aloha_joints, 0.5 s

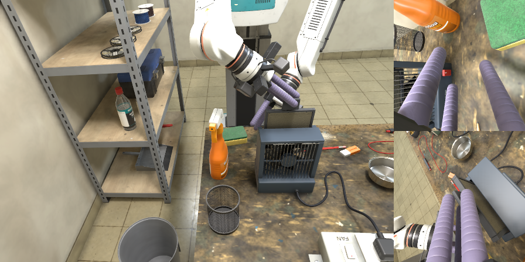R joints 109 -14 -16 41 -136 92 -133, 801 42 1017, -1 75 -66, 100 1 0, 12. L joints 118 1 17 102 150 -34 -40, 683 -13 840, 55 -56 -62, -81 -17 -57, 53. Torso joints 738. Camera 1366 -113 1374, -78 -12 -62, -8 99 -9
[2.061, 0.022, 0.300, 1.781, 2.614, -0.586, -0.702, 0.46, 1.910, -0.250, -0.273, 0.721, -2.368, 1.598, -2.316, 0.10, 0.738]

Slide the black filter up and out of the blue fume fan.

[2.158, 0.043, 0.296, 1.911, 2.643, -0.622, -0.710, 0.99, 2.010, -0.251, -0.305, 0.672, -2.420, 1.733, -2.254, 0.00, 0.738]
